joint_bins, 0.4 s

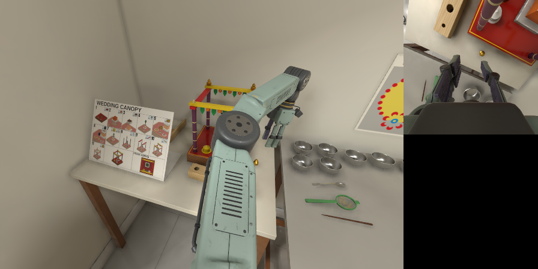R joints -15 107 97 45 78 105 36, 873 -61 941, -9 14 -99, 91 42 -2, 44. Torso joints 614. Base. Head 17 34. Camera 240 26 1361, 79 25 -57, 30 -95 0

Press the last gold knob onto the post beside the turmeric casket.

149 105 142 91 145 111 173 93 128 128 128 128 128 128
